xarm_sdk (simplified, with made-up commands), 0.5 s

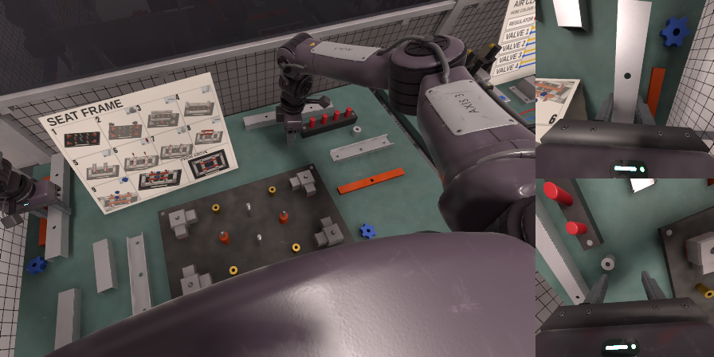R 598 -268 56, 0 0 -100, -96 28 0, 59. L 573 429 37, -1 0 -100, 1 100 0, 36. Base. Head -20 60. Camera 121 -21 707, 47 -17 -87, -34 -94 0
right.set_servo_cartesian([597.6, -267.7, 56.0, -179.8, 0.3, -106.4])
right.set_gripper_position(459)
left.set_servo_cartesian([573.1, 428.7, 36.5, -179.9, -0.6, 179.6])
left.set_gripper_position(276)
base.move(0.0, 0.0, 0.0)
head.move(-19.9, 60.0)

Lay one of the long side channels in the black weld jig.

right.set_servo_cartesian([597.6, -267.7, 55.8, -179.8, 0.4, -106.4])
left.set_servo_cartesian([574.0, 428.6, 46.8, -179.8, -0.5, 179.6])
left.set_gripper_position(1)
base.move(0.0, 0.1, 0.0)
